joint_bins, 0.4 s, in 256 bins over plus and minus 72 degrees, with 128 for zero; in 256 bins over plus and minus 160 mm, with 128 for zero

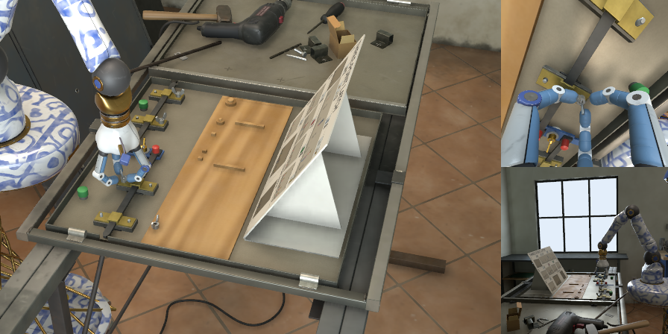R joints -12 19 -29 127 14 38 151, 401 -83 926, -1 0 -100, -100 -4 1, 24, tips 0 -20 134, 15 9 133, -19 12 135. Torso joints 543. Base. Camera 1014 -1362 2024, -20 77 -61, 97 26 1

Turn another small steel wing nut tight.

133 123 134 127 121 131 95 17 128 129 128 128 128 128 125 131 132 128 128 128 128
